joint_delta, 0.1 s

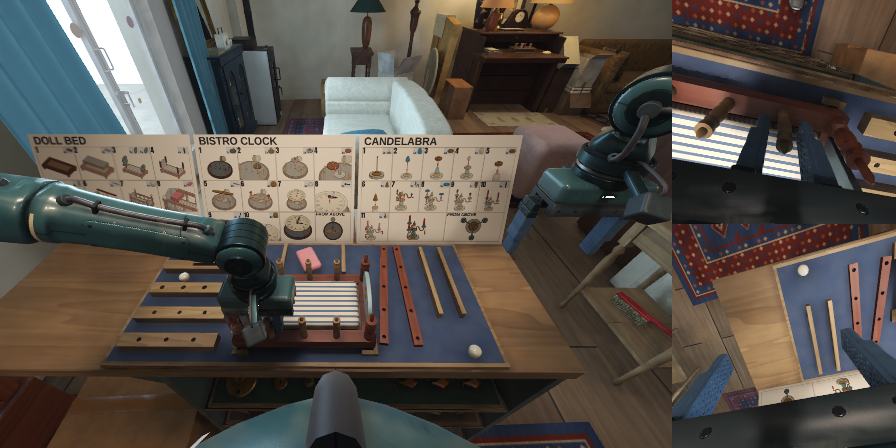R joints 130 68 -123 112 -75 89 -139, 401 -331 265, 0 -1 -100, 2 100 -1, 110. L joints 96 36 -116 120 83 -68 84, 359 123 95, 0 0 -100, 0 100 0, 28. Torso joints 484. Base. Head 0 41. Camera 113 0 560, 75 0 -66, 0 -100 0

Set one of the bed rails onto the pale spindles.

R472466501492498468522460 L520508516510526483494500 B500500500 E499499
